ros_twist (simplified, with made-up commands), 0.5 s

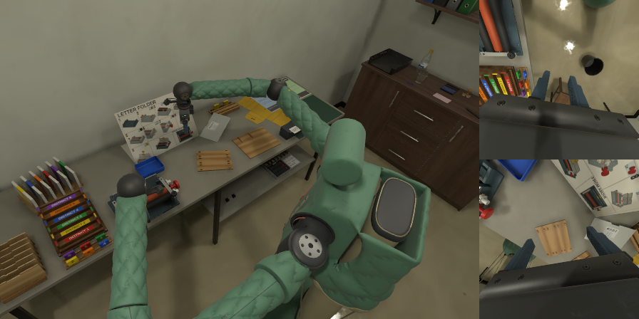R 860 -173 1052, 2 -7 -100, 62 -78 6, 102. L 611 406 1105, -1 0 -100, -85 53 1, 36. Base. Camera 107 756 2052, 29 -63 -72, -86 -50 9

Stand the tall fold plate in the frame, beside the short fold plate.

right_twist: {linear: {x: 0.034, y: -0.274, z: -0.004}, angular: {x: -0.05, y: -0.04, z: -0.40}}
right_gripper: {position: 0.102}
left_twist: {linear: {x: 0.000, y: 0.000, z: 0.000}, angular: {x: 0.00, y: 0.00, z: 0.00}}
left_gripper: {position: 0.036}
cmd_vel: {linear: {x: 0.000, y: 0.000}, angular: {z: 0.000}}
